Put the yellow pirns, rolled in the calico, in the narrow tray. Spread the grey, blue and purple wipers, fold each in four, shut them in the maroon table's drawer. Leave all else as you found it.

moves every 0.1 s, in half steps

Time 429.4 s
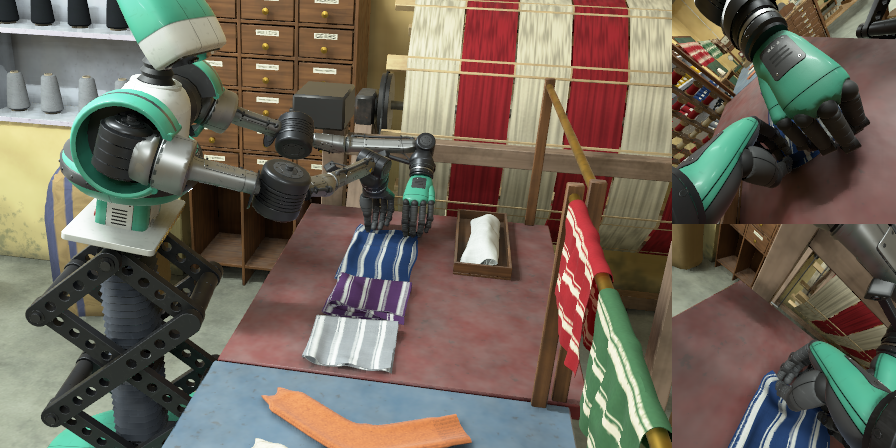C523 R526678662499600497518503598000t516544621i521558624m504560624r488557622l472559610e479621570 L552676657497599484518516597000t516457621i521442624m504442624r488443622l473442609e479628690

Rr500498500l500498500 Lt500496499i499505499m500502500r500501500l500501500
Ri500496499 Lr500501500
Rt500505498i500496499m500497499l500498500 Lt500495499l500501500
Rr500499500 Lt500494498i500506498r500502500l500501500
Ri500495499 Lm500502500l500502500
Rr500499500
Lm500503499
Rr500499500
R500502500
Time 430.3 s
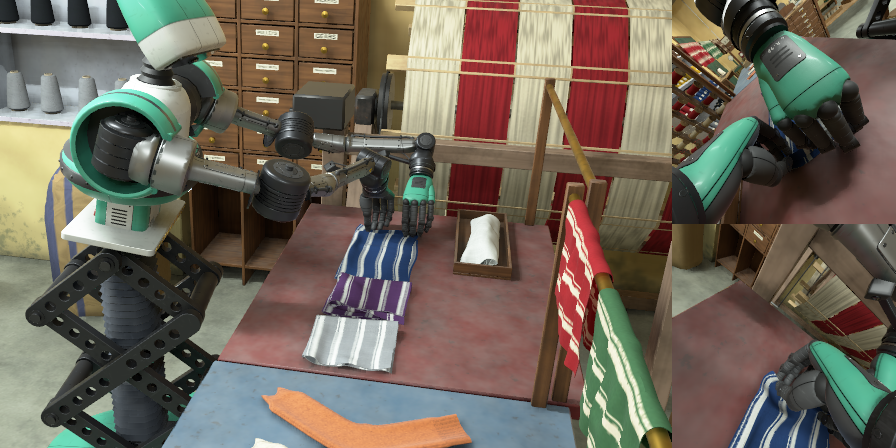C523 R526678662499600497518503598000t516543621i521556624m504558624r488555622l472557610e479621570 L552676657497599484518516597000t516457622i521442625m504443624r488446622l472444609e479628690

R501498502496500500500 L499502498509500500500
R502490504494500501500t501505499 L500498496519500497500
R502486504494500501500t500503499i499497499m500498500 L499498498520500496500t500497499i500505499m500501500r500499500l500499500
R501484502496500500500 L501498502517500498500t499504501i500501500m500498500r500496500l500495500
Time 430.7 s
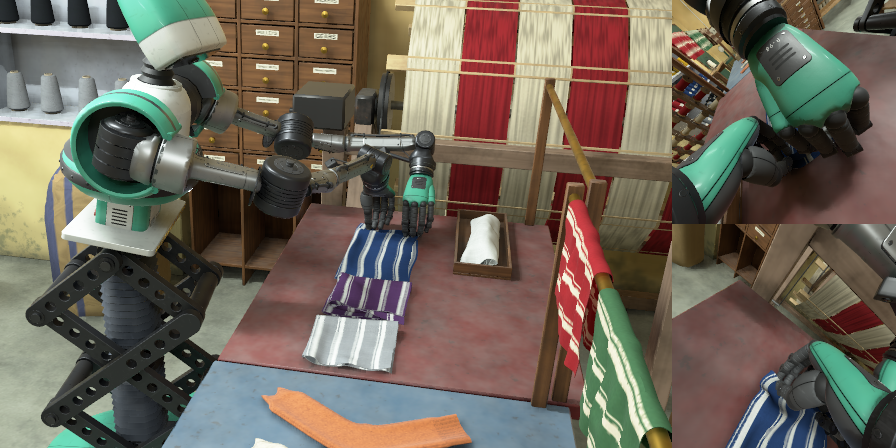C523 R526676662498600493518507598000t516544622i521556625m504557624r488554622l472557610e479619572 L552676657499600494519506598000t516457622i521442625m504443624r488446622l472444609e478629691

R501484502t500499500i500499499m500500501r500501500l500501500 L499498503512500498500t499509503i500498501m500496501r500493500l500494500
R500484500497500499500t500494502i500502501m500502501r500504500l500504500 L501498502510500497500t499510503i500497501m500496501l500494500
R500490500498500501500t500488503i500506501m500506501r500508500l500508500 L500498504t499510502i500495501m500495501r500494500l500494500
R499496498t500490502i500504501m500504500r500506500l500506500 L500498504500500500500t500503500i500498500m500498500r500498500l500498500
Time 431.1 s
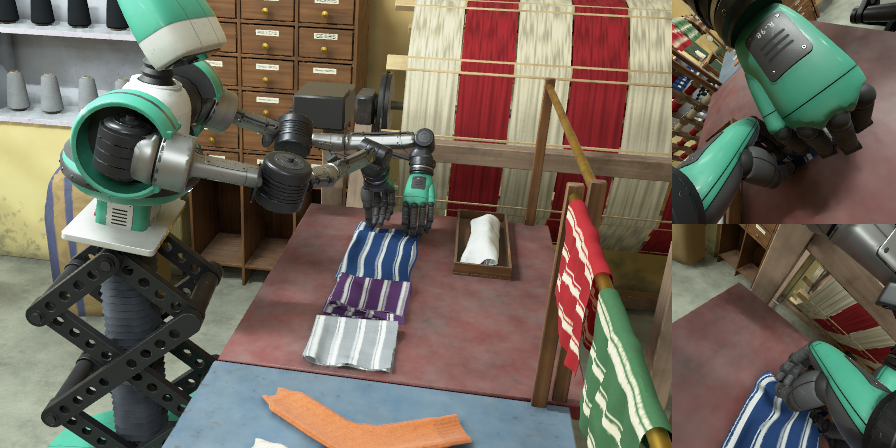C523 R526674662499600492518509598005t515539623i521558625m504559625r488558621l472560610e479617573 L552675658500600501518499598013t515467625i521439626m504439625r488439622l472437609e478629692

Rt500489501i500507500m500507500r500508500l501507500 L500500504t500504499i500495499m500495500r500496500l500496500
Rt500497500i500501500m500501500r500502500l500502500 L502500504496500502500t500500499i500499500m500499500r500499500l500499500
R499498498t500494500i500506500m500506500r500506500l500506500 L501500506t500505500i500495500m500495500r500496500l500495500
Rt500498500i500502500m500502500r500502500l500502500 L501498506497500499500t500503500i500498500m500497500l500497500
